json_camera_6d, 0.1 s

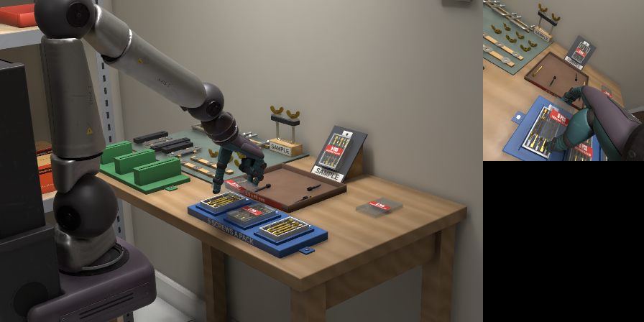R -11 49 1679, -9 92 38, 78 -17 60, 84, tips 15 -6 124, 24 92 125, 6 93 125, -10 43 55, -22 41 51. Base. Camera 653, -4 -95 -32
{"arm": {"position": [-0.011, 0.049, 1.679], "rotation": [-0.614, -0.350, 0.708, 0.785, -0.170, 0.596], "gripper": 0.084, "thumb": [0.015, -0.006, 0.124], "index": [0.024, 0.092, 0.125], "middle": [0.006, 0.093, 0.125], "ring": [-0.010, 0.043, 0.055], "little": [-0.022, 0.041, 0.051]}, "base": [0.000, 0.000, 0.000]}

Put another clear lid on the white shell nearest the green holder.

{"arm": {"position": [-0.036, 0.056, 1.677], "rotation": [-0.612, -0.362, 0.703, 0.784, -0.162, 0.599], "gripper": 0.069, "thumb": [0.015, 0.007, 0.127], "index": [0.023, 0.085, 0.126], "middle": [0.006, 0.087, 0.125], "ring": [-0.010, 0.044, 0.055], "little": [-0.022, 0.041, 0.051]}, "base": [0.000, 0.000, 0.000]}
